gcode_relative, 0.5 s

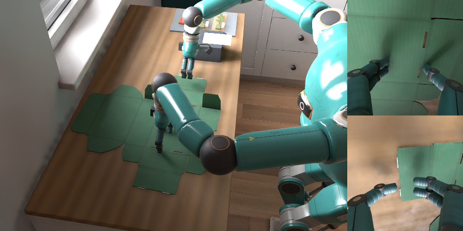R 547 -247 24, 1 16 -99, 6 98 16, 30, tips 0 -24 130, 12 23 131, -12 23 131. L 585 88 19, 5 -1 -100, 6 100 -1, 72, tips 0 47 145, 12 -40 145, -12 -44 146. Base. Camera 403 896 951, 13 -70 -71, -99 -17 -1

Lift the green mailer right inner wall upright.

T1 G91 G1 X0.4 Y-0.3 Z-22.0
T2 G91 G1 X0.0 Y0.0 Z0.0 A0.0 B0.0 C0.0 S73.5
